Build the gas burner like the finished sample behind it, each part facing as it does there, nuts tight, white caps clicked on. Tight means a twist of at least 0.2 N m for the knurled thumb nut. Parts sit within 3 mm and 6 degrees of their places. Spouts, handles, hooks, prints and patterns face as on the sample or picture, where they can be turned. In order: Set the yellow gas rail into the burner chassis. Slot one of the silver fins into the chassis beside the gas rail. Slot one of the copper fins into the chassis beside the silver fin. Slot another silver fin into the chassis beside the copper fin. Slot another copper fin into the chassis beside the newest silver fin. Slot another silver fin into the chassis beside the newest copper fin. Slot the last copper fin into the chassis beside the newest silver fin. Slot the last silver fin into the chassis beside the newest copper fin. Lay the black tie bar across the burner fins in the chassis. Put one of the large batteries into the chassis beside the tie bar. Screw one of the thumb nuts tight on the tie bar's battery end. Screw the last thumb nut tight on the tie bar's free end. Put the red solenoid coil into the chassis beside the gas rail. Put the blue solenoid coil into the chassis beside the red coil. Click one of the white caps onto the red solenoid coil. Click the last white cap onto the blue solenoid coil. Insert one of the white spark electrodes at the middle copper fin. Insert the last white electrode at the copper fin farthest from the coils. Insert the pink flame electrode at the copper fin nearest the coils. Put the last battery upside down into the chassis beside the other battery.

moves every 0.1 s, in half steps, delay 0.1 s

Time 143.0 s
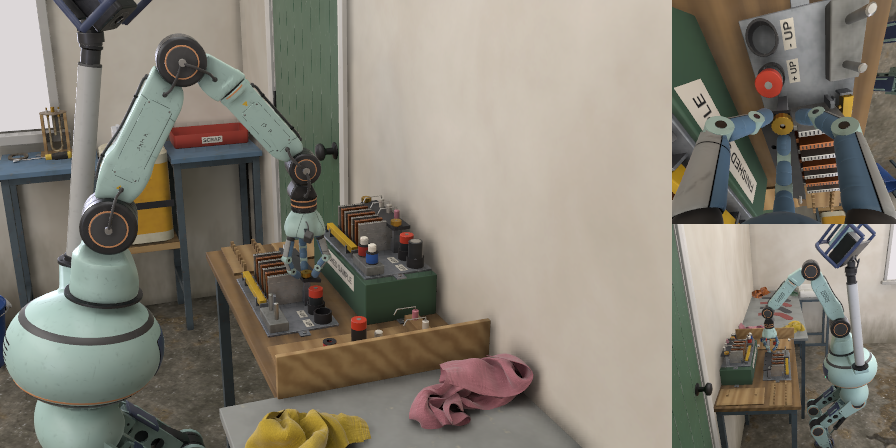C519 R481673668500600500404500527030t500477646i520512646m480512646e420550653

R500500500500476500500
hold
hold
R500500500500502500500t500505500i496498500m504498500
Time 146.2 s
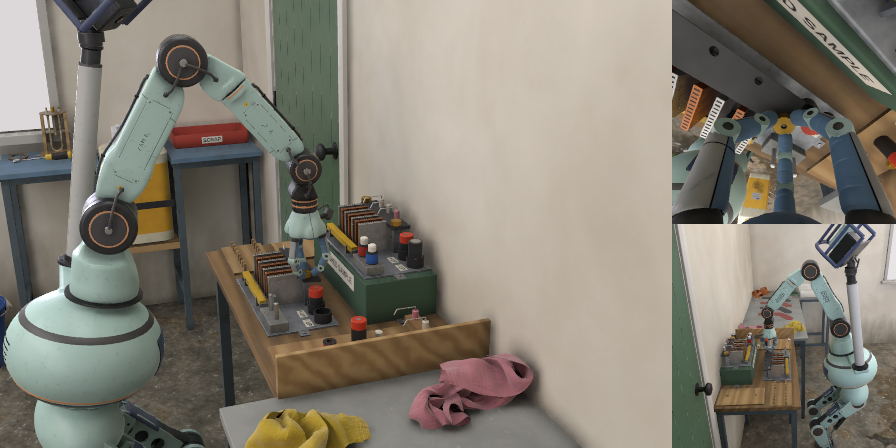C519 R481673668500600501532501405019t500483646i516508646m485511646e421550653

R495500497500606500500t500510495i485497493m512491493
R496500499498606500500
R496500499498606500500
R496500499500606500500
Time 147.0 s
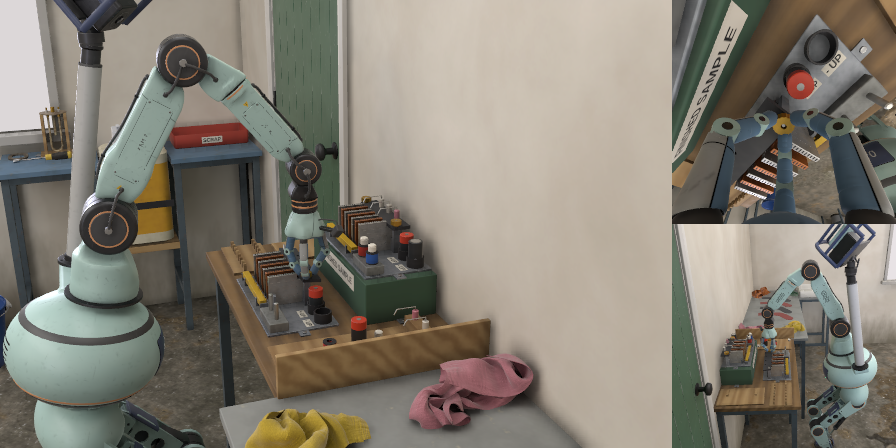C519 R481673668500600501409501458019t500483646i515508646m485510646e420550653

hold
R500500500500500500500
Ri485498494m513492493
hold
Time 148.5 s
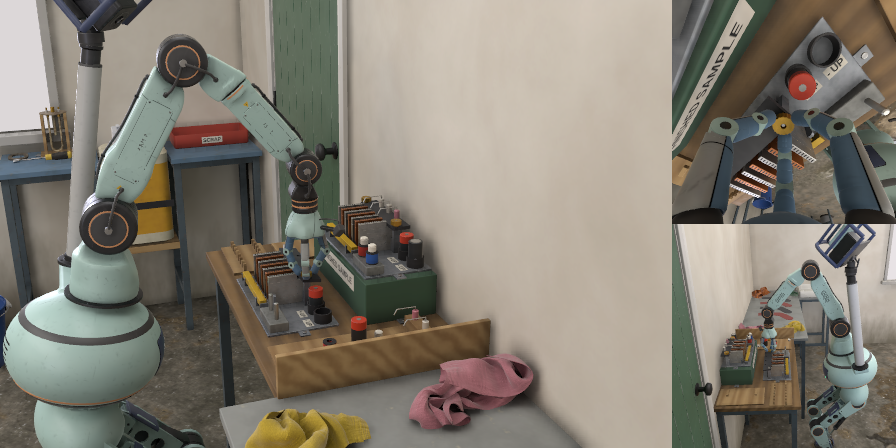C519 R481673668500600501416501445023t500480647i517509646m483511647e420550653

R498496500500398500500m500501499
R500498500500388500500
R500500500500386500500
R500500500500386500500
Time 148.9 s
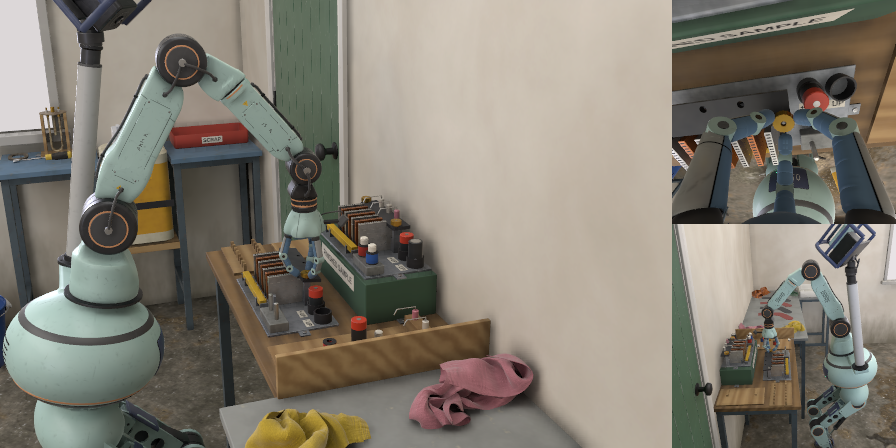C519 R481673668500600500477500403027t500479646i518511647m482513646e420550653

R500500500502384500500
R502500500502384500500t500499500i501501500m499499501
R502500500500384500500
R500500500500386500500
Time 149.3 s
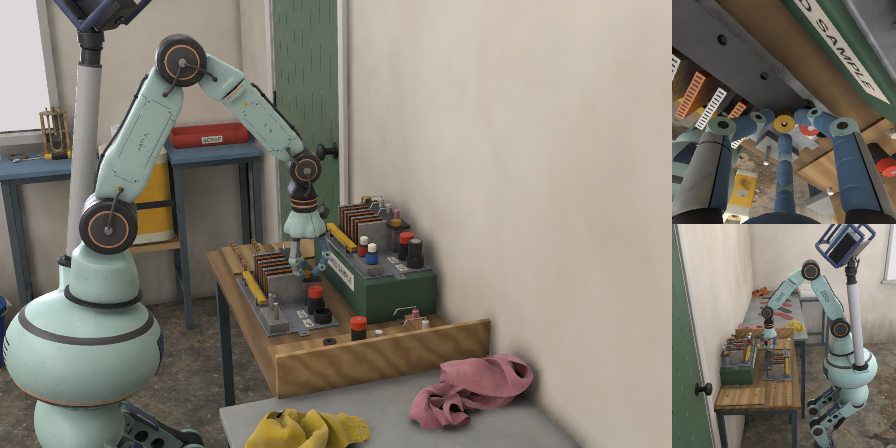C519 R481673668500600501560500420028t500478646i519511647m481512646e420550653

R500500500502384500500t500499500m499500500
R500500500502388500500
R500500500500388500500i501500500m499500500
R500500500500386500500
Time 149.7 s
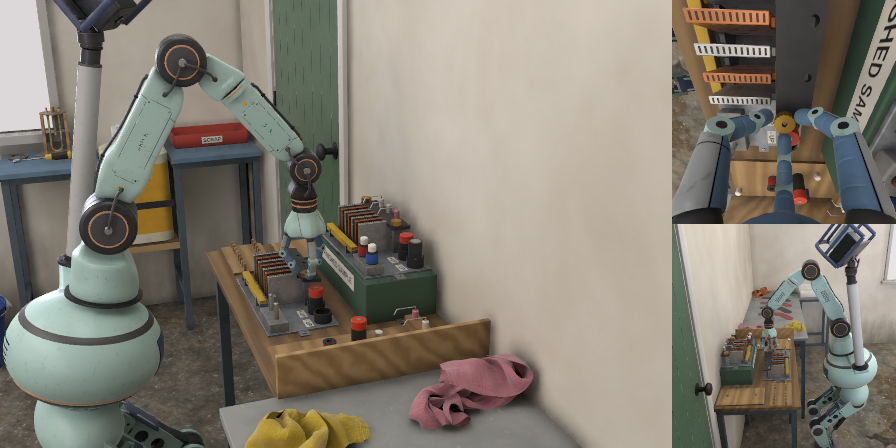C519 R481673668500600501600500494029t500477646i519512647m481512646e420550653

R500500500500386500500
R500500500500388500500
R500500500500384500500
R500500500500384500500
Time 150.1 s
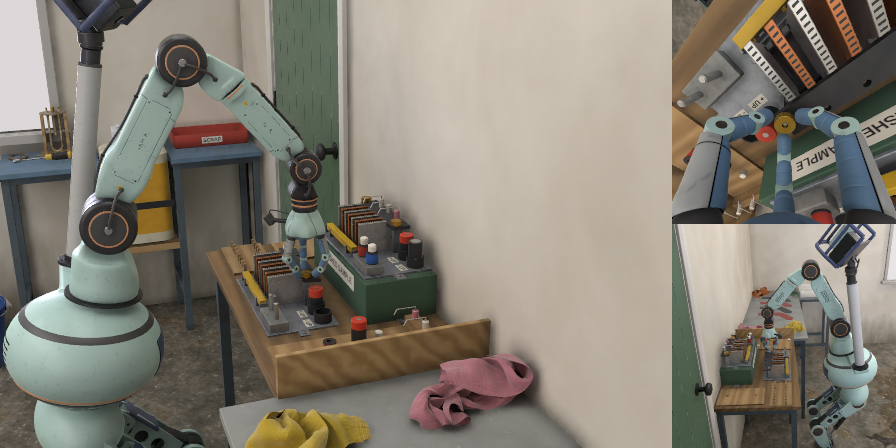C519 R481673668500600500569500572030t500477646i520512647m480512646e420550653

R500500500500386500500
R500500500502386500500
R500500500502384500500
R500500500500386500500
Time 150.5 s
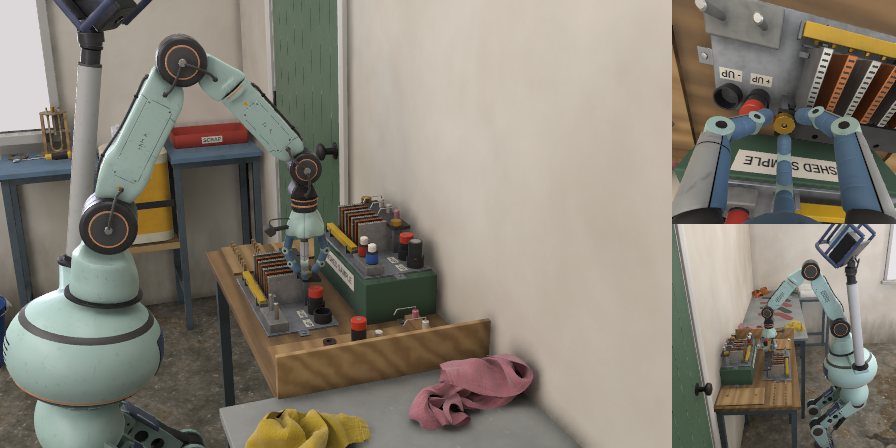C519 R481673668500600501489499599030t500477646i520512647m480512646e420550653

R500500500500386500500
R500500502500384500500
R500500500500386498500
R500502500502386500500
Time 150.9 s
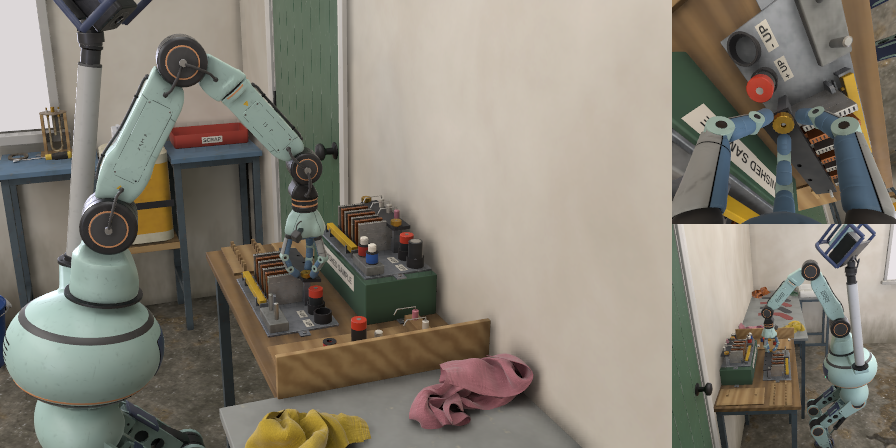C519 R481673668500600500417500555030t500477646i520512647m480512646e420550653

R500502500502394500500
R500502500500434500500
R500502500500478500500
R500500500500496500500
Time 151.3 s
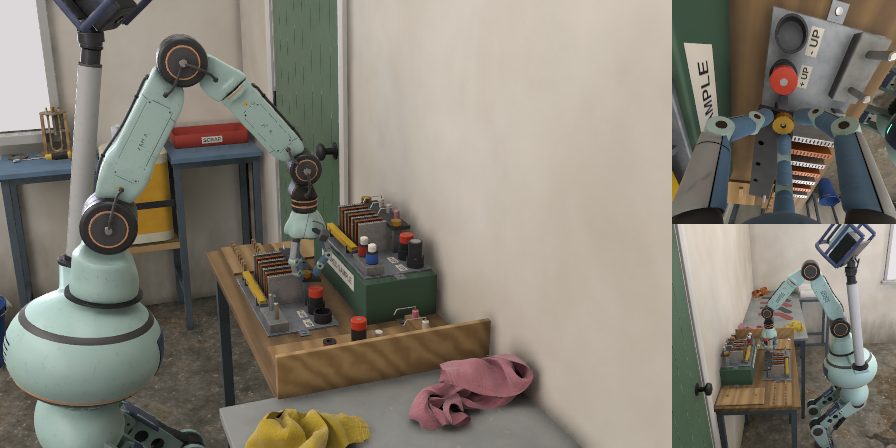C519 R481673668500600500400500497030t500477646i520512647m480512646e420550653

hold
Rt500505500i496497500m504498500
R500500500500502500500
R500500500500506500500t500505500i495497500m504497500
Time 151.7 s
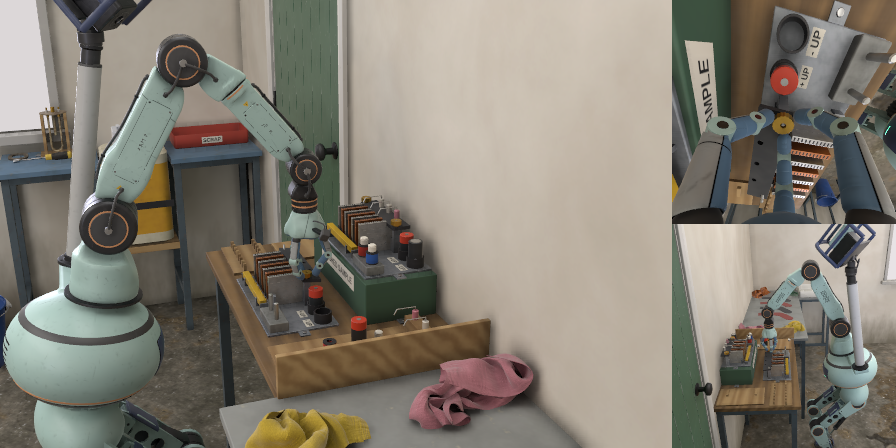C519 R481673668500600500400500497026t500480647i518510647m482511647e420550653

R500500500500510500500t500499500i495498500m502499500
R498500500500514500500i498499500m500499500
R500502500500528500500t500506498i495497497m505496497
R500502500500548500500t500511496i491495495m509494495
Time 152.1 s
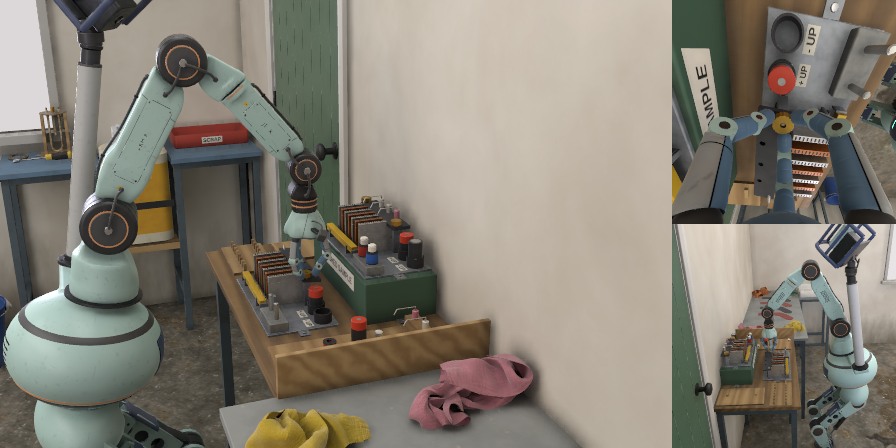C519 R481673668500600501400500507023t500479647i516508647m483510647e420550653

R500500500500572500500t500509497i492496496m508495496
R500500500500594500500t500509496i491496495m509494496
R498500500498604500500t500509496i490495495m509493495
R498500500498606500500t500510496i488494494m510492495
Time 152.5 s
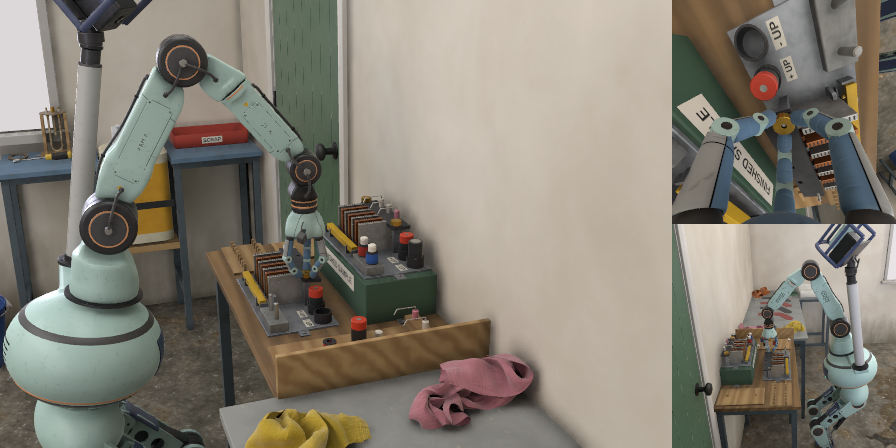C519 R481673668500600501421500561020t500481647i515508646m484510646e420550653

R500500500500606500500t500511495i487494494m512491494
R500500500500606500500t500512495i487493493m513491493
R500500500500604500500
R500500500500606500500
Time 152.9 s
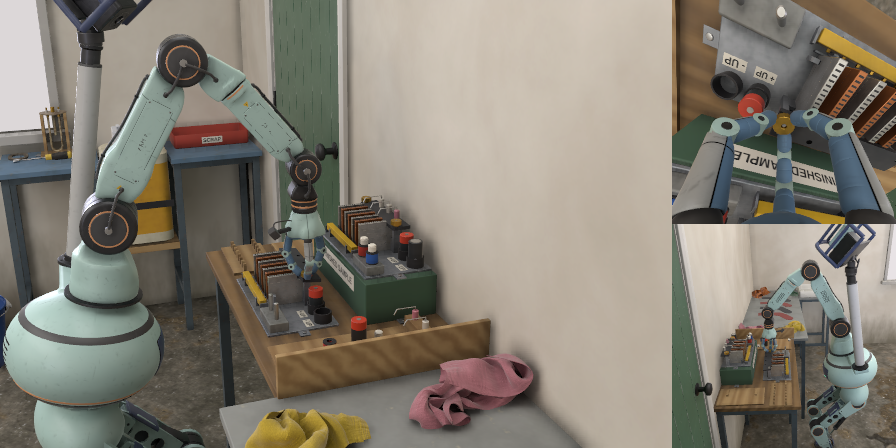C519 R481673668500600500489500599020t500482646i515508646m484510646e420550653

R500500500500606502500
R500500500500608502500
R500500500500608500500
R500500500500604500500
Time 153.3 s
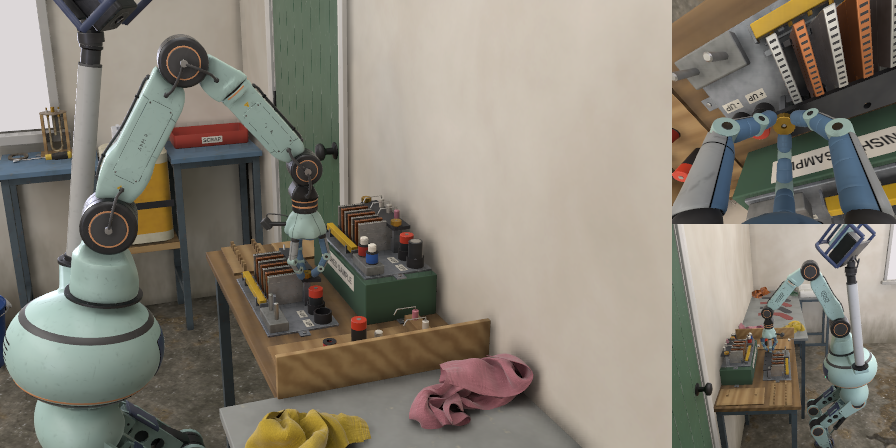C519 R481673668500600500565500576019t500482646i515508646m485510646e421550653

R500500498500606500500
R500500498500604500500
R500500500500604500500
R500500500498608500500
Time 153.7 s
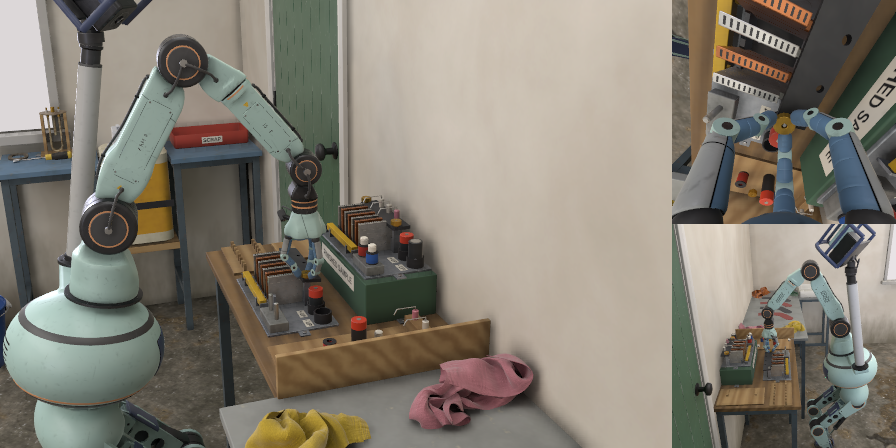C519 R481673668500600501600500507019t500482646i516508646m485510646e420550653

R500500500498606500500t500511495i486493493m511490494
R500500498500604500500
R500500498500604500500
R500500498500606500500
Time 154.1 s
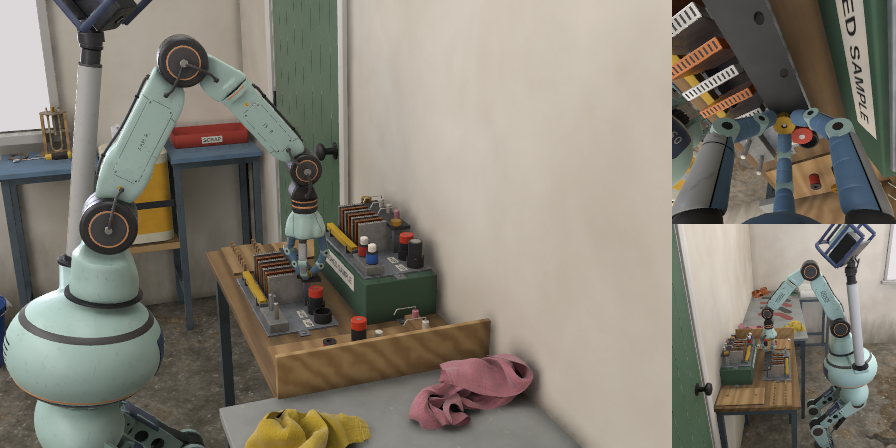C519 R481673668500600500574500432019t500482647i516508646m485509646e421550653

R498500500500604500500
R498500500500606500500
R500500498500608500500
R500500498500606500500
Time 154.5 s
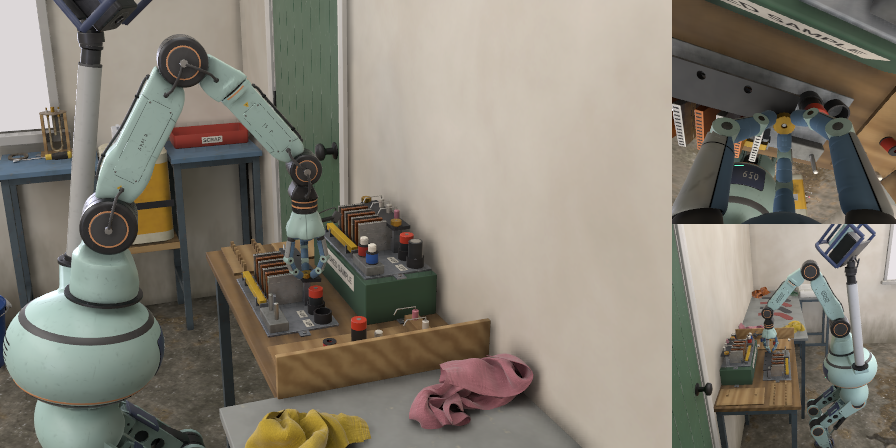C519 R481673668500600501502501400019t500482647i516508646m485509646e421550653

R498500500498604500500
R498500500498604500500
R498500498500604500500
R498500498500598500500
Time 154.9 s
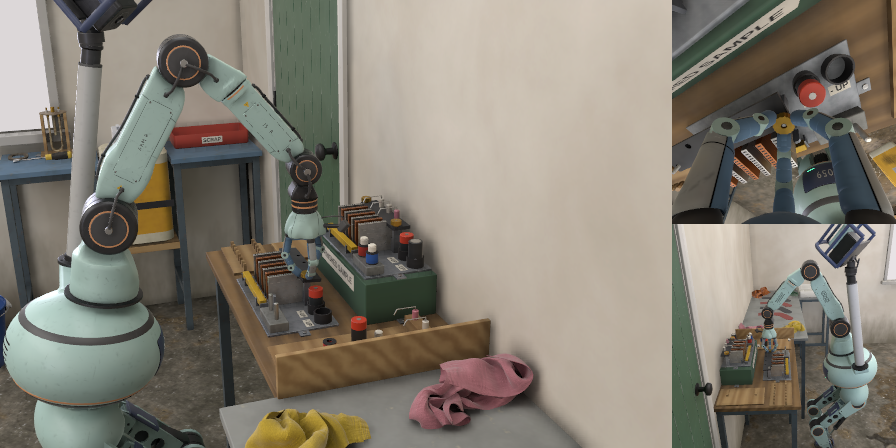C519 R481674668500600500429500429019t500482647i515508646m485509646e421550653

R500500500500560500500
R500500500500522500500
Rt500510496i488495494m509493495
Rt500508496i491496495m507495496
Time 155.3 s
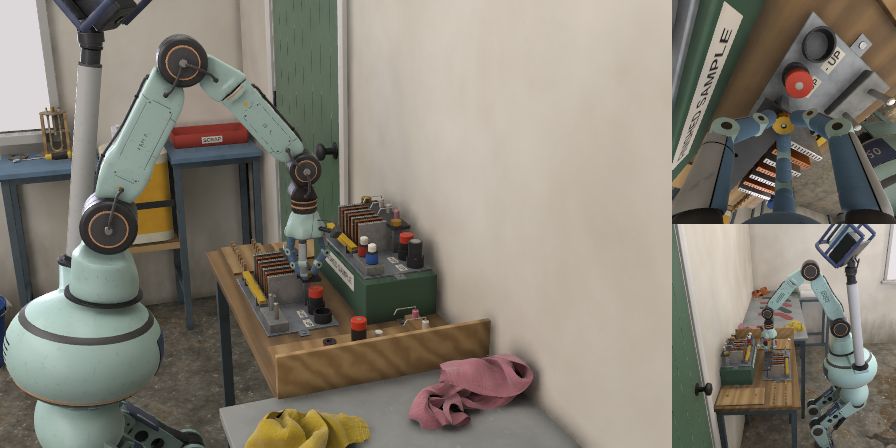C519 R481674668501600501408501460020t500481647i515508646m484509646e420550653

Rt500506497i493497496m506496497
R498500500500496500500t500502499i498499499m502498499
R498500500500488500500t500499500i501500500m499500500
R500500500500472500500t500497500i502501500m497501500
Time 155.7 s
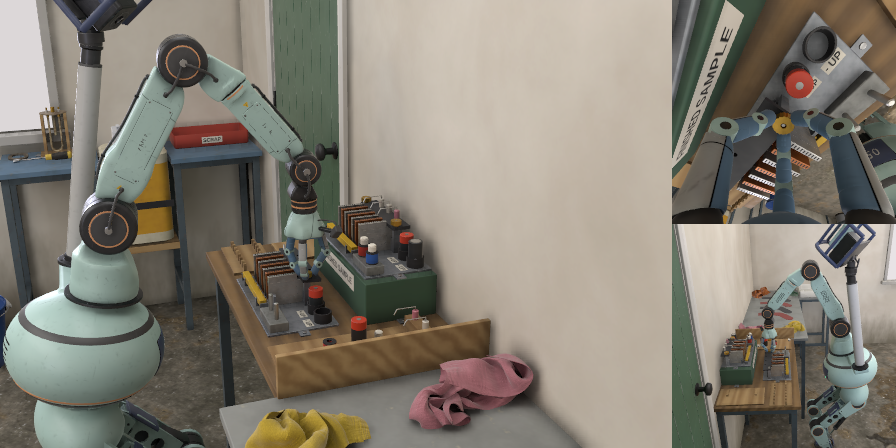C519 R481674668501600501409501458021t500480647i516508646m484509646e420550653

R500500500500450500500t500497500i503502500m497502500
R500498500500422500500
R500496500500398500500i502501500
R500498500500388500500i501501500
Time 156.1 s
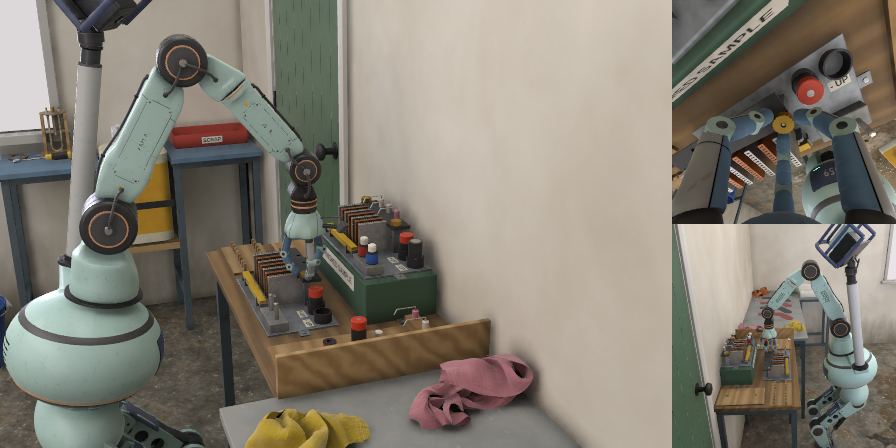C519 R481673668500600501438501421028t500477647i519510646m481510646e420550653

R500500500500384500500i501501500
R500500500500384500500m500501500
R500500500500386500500
R500500500502388500500
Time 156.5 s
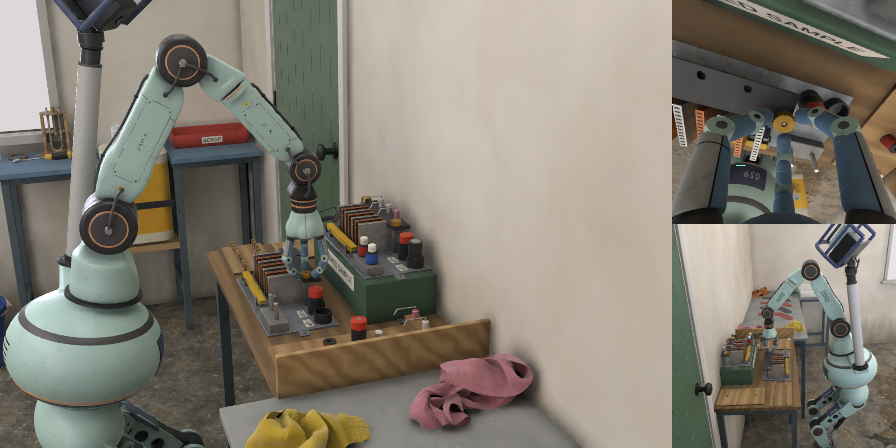C519 R481673668500600500521500402029t500477647i520511646m480511647e420550653

R500500500502386500500
R500500500500386500500
R500500500500384500500
R500500498500386500500
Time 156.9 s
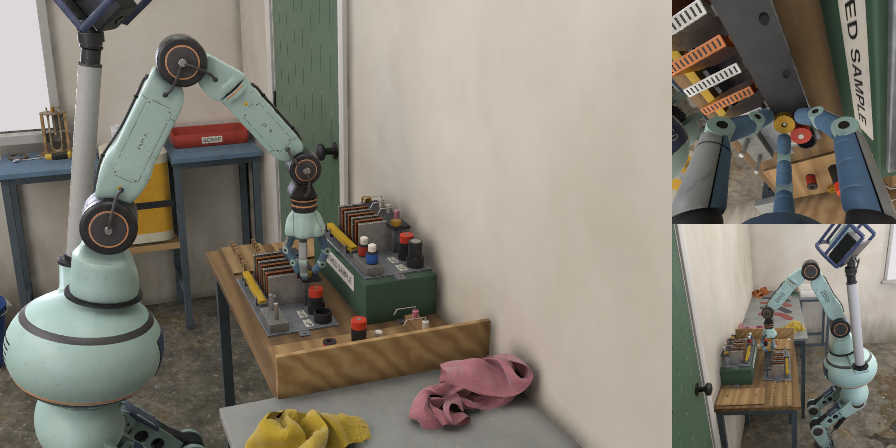C519 R481673668500600501588500453029t500477647i520511646m481511647e420550653

R500500500500386500500
R500500500500388500500
R500500500500384500500
R500500500500384500500
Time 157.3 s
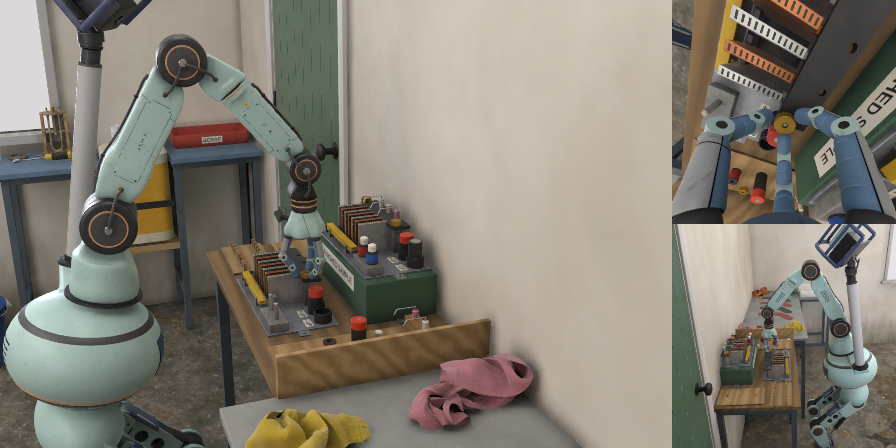C519 R481673668500600501593500537029t500477647i520511646m481512647e420550653

R500500500500386500500
R500500500500386500500
R500500500500386500500
R500500500500384500500
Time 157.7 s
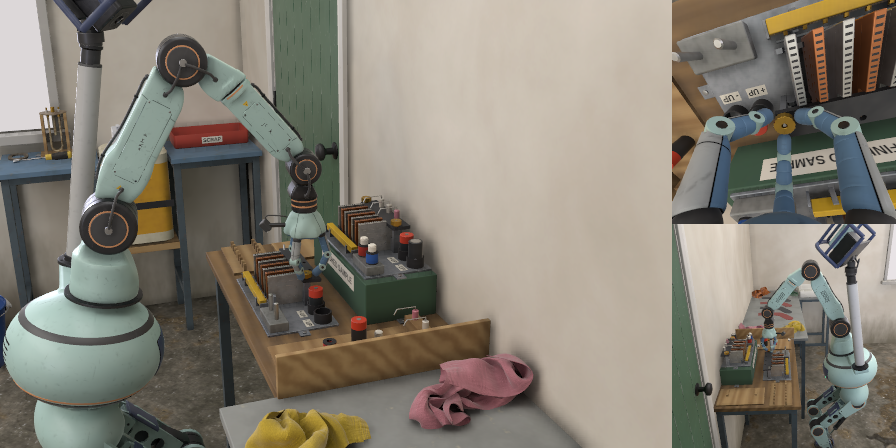C519 R481673668500600500532500595029t500477647i520511646m481512647e420550653

R500500500500384500500
R500500500500386500500
R500500500500388500500
R500500500502384500500
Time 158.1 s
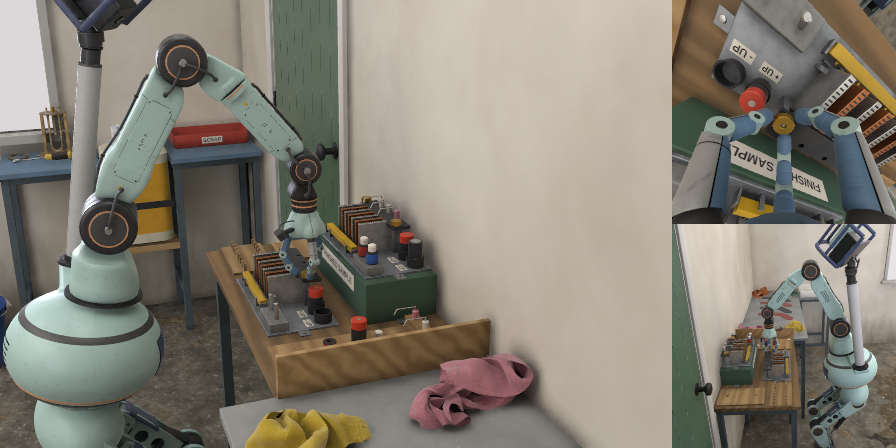C519 R481673668500600500449500586029t500477647i520511646m481512647e420550653

R500500500502384500500
R500502500500386500500
R500504500500392500500
R500502500500434500500
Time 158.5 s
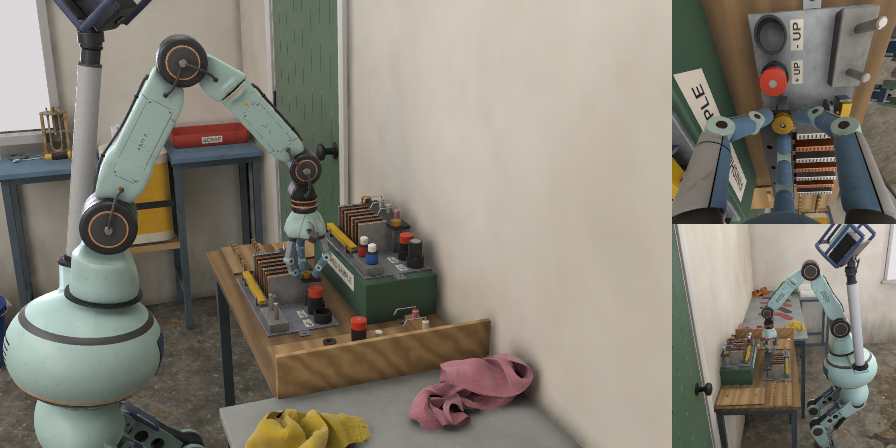C519 R481673668500600500401500515029t500477647i520511646m481512647e420550653

R500500500
hold
hold
R500500500500502500500t500505500i496498500m504497500
R500500500500506500500
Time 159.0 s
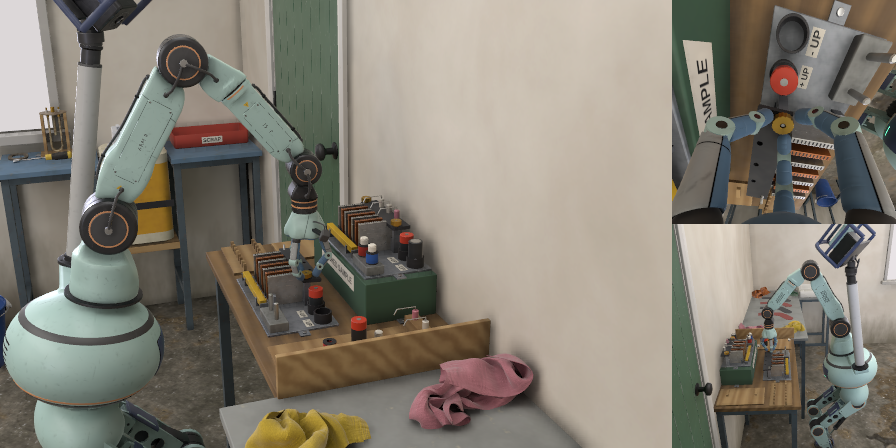C519 R481674668500600500400500497029t500477647i520511646m481512647e421550653

R502498502500510500500t500505500i496498500m504497500
R502498502500514500500t500500499i496498500m505497500
R500500500500528500500t500503499i498499499m503498499
R500500500500546500500t500507497i492496496m507495496
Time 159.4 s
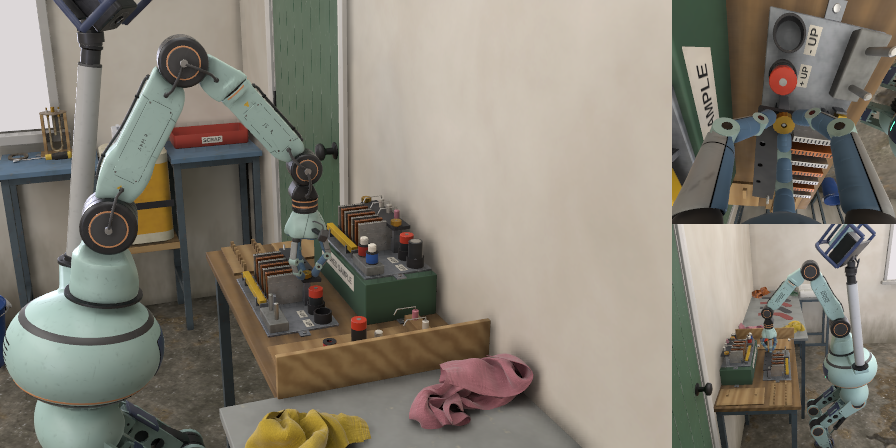C519 R481673668500600500400500504022t500481647i517510647m484510647e421550653

R500500500500572500500t500511496i488494494m511492493
R500500500500594500500t500509496i491495495m509493494
R500500500500604500500i490495495
R500500500498606500500t500510496i489494494m510491494
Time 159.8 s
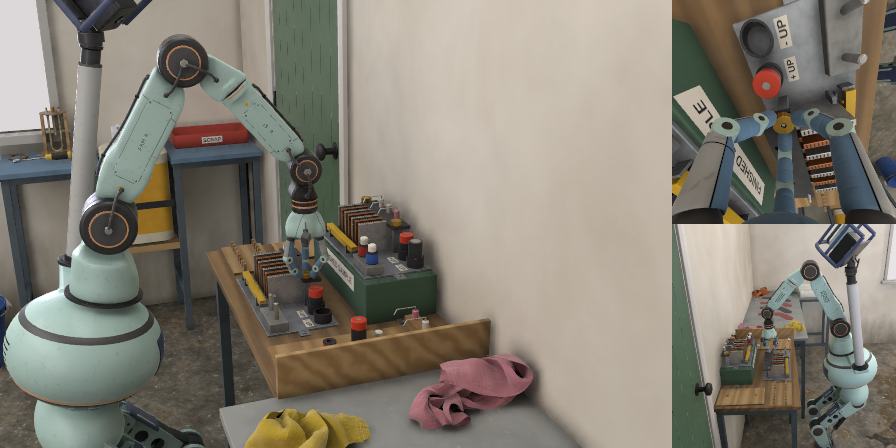C519 R481673668500600501415500553020t500482647i515509646m485510646e421550653

R500498500498608500500t500511495i488493493m511490493
R500498500500606500500i488492493m512490493
R500500500500606500500
R500500500500604500500
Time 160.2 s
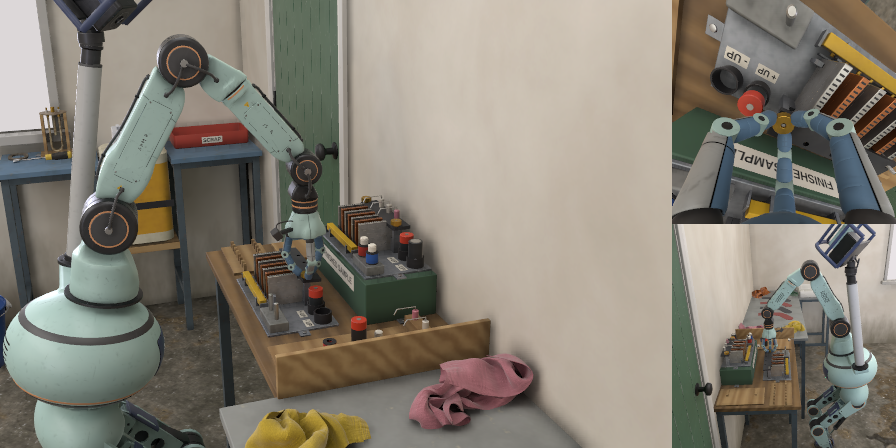C519 R481674668500600500480500598019t500482646i515509646m485510646e421550653

R500498500500608500500m512490493
R500498498500606500500
R500500498500604500500
R500500500500606502500
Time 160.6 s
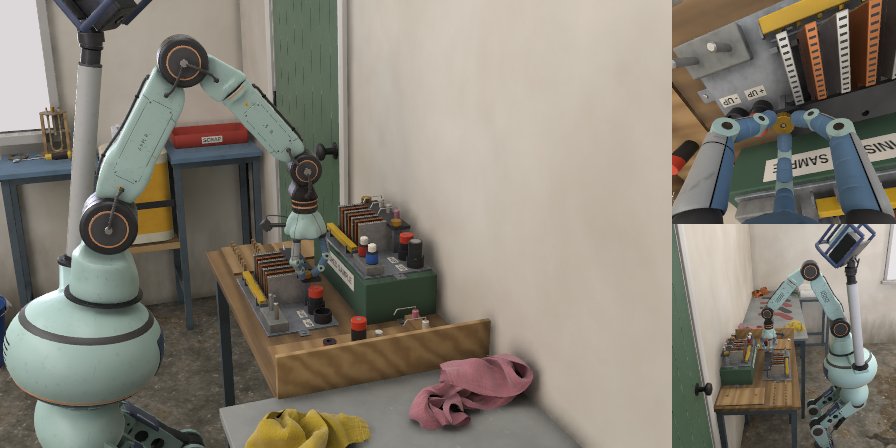C519 R481674668500600500557500582019t500482646i515509646m485510646e421550653

R500498500500606502500
R500498500500606500500
R498500500500606500500
R498500500500606500500
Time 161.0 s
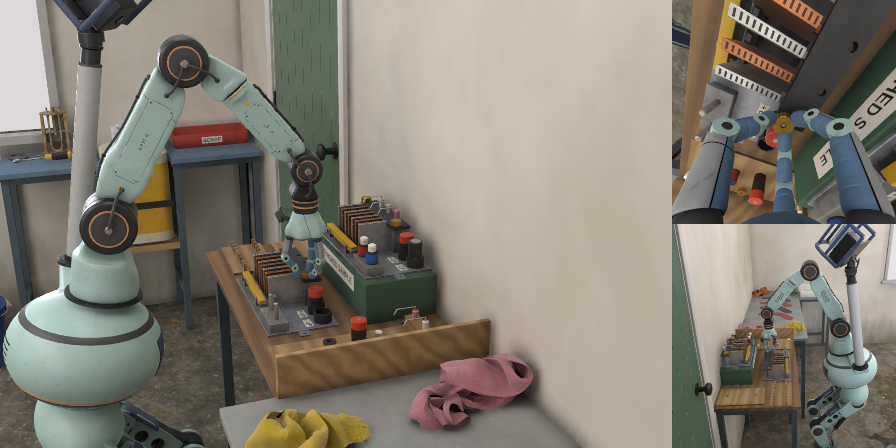C519 R481674668500600501599500517019t500482646i515509646m485510646e421550653

R498500500498606500500
R498498500498606500500m511489493
R500498500500606500500
R500500500500604500500
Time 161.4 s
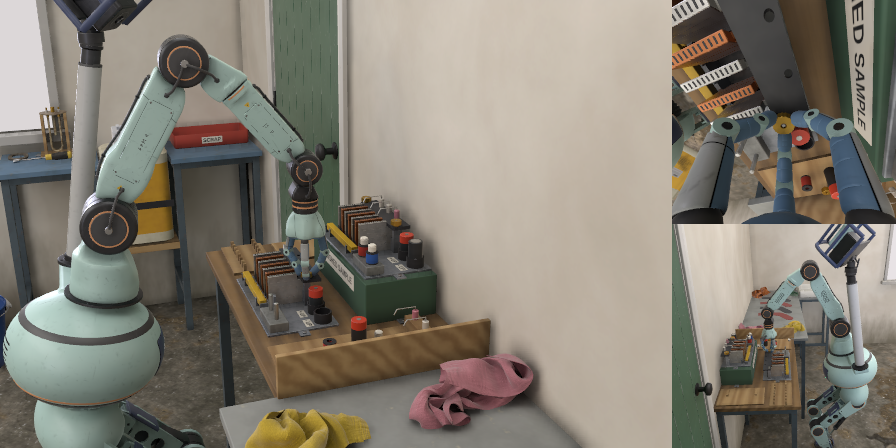C519 R481674668500600500580500440019t500482646i515509646m485510646e421550654

R498500500500606500500
R498500500500606500500
R500500500500606500500
R500498502500606500500
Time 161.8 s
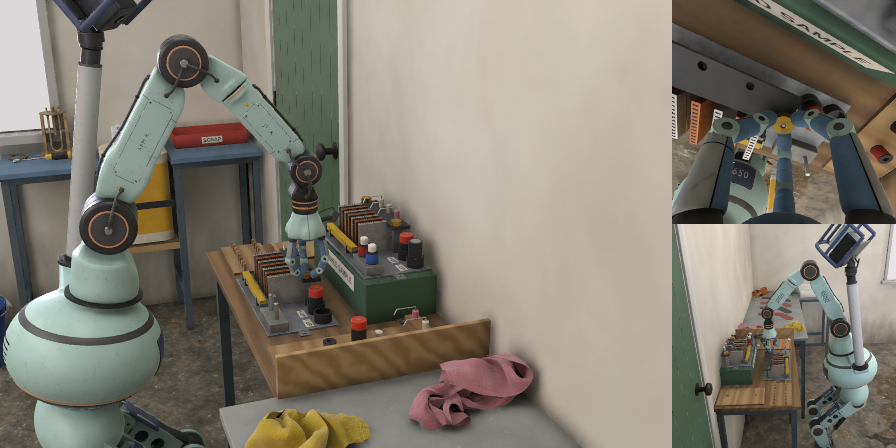C519 R481674668500600501513501401019t500482646i515509646m485509646e421550653

R500500502498606500500
R500500502498606500500
R500498502500608500500
R500500500500598500500
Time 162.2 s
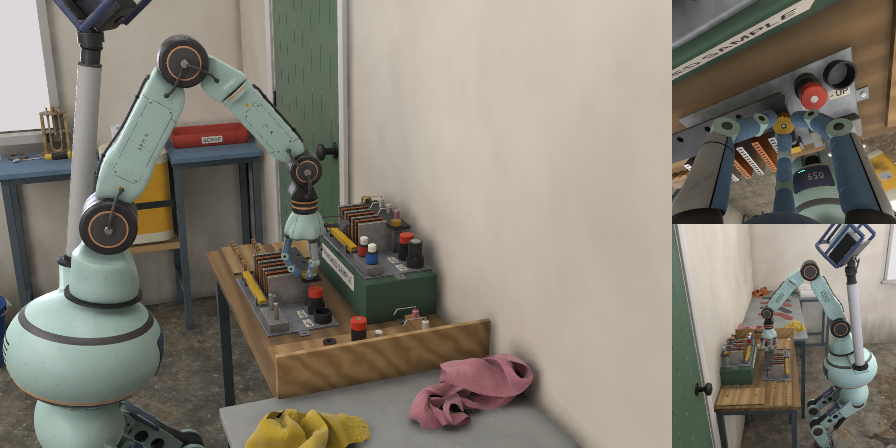C519 R481674668500600500437500423019t500482646i515509646m485509646e421550653

R500500500500560500500
R500498502500520500500
hold
hold
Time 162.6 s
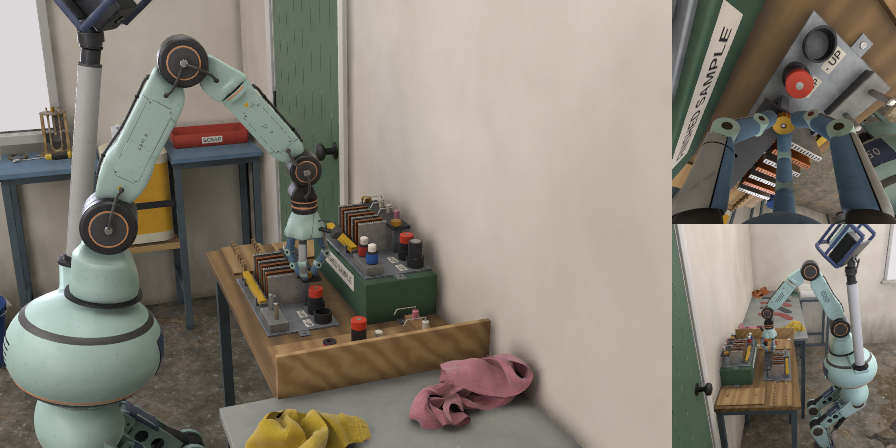C519 R481674668500600501409500459019t500482646i515509646m485509646e421550653

R500500500500496500500t500506498i494496497m506494497
R500500500500490500500t500499500i499500500m501500500
R500500502500472500500t500498500i502501500m498501500
R500500502500450500500t500496500i503501500m497502500
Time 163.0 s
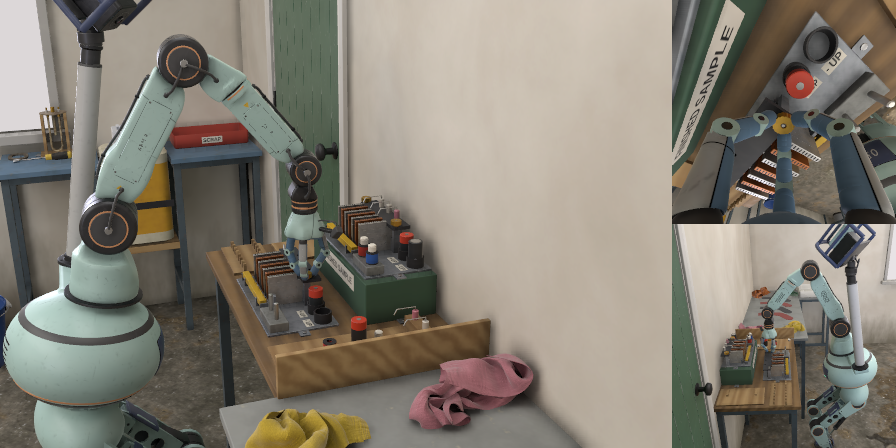C519 R481674668500600501410500456021t500481647i515510646m484509647e421550653

R500498500500422500500
R500496500500398500500
R500498500500386500500m499501500
R500500500502384500500i501500500m499500500
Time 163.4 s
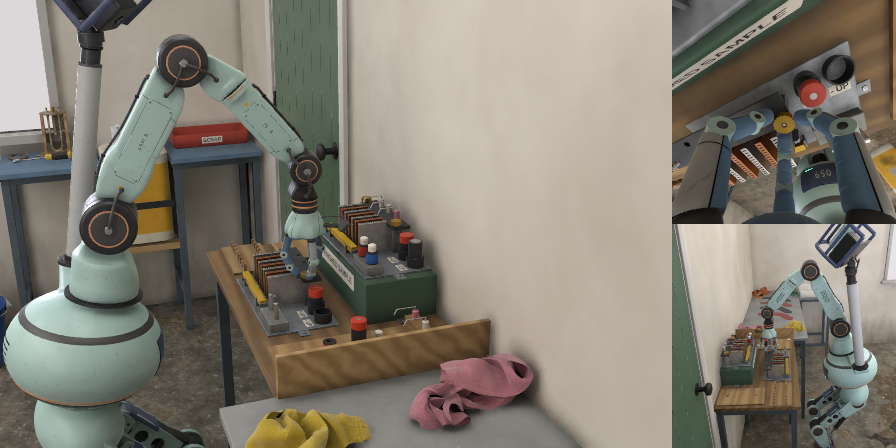C519 R481673668500600500447500415027t500477647i518511646m482511647e421550653

R500500500502386500500m499500500
R500500500500386500500
R500500500500384500500i501501500
R502500500502384500500
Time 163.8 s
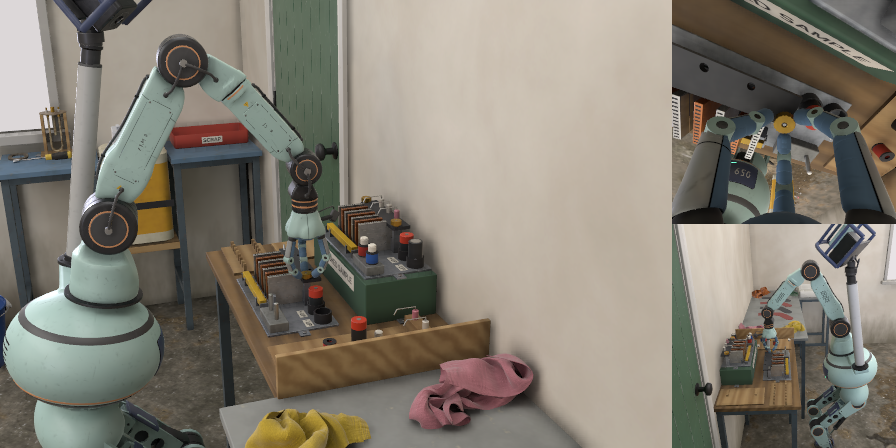C519 R481673668500600500532500405028t500477647i519511646m481511647e421550653

R502500498502384500500
R500500500500386500500
R498500500500384500500
R500500500500384500500
